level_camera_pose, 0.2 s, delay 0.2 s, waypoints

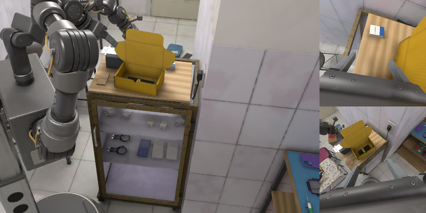R -169 588 1028, 46 76 45, 77 -9 -63, 82. L -51 874 1469, 61 79 -9, -10 -3 -99, 96. Base. Camera 1970, 3 66 75, 100 -5 0
R458647507546576545577491437082 L487719617561579491490497401096 B500500500

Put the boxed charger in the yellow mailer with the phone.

R458647507546576546578491438082 L512725615561579494494497400096
